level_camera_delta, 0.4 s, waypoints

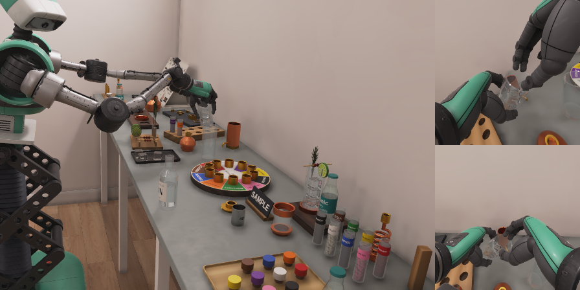R -29 348 1701, 13 79 60, 97 -21 7, 31, tips 15 23 124, 23 70 125, 6 70 125, -10 41 56, -22 41 51. L -23 415 1753, 38 89 -25, -91 32 -25, 53, tips 14 -13 124, 23 -81 125, 6 -81 126, -10 -43 56, -22 -42 51. Base. Camera 568, 2 30 95, 100 -7 0

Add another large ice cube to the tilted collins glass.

R498496498500500500513t500493500i500505500m500508500r500498505l501499506 L500498499499500500485t502468493i500515498m500515497r500501501l500500500 B500500500
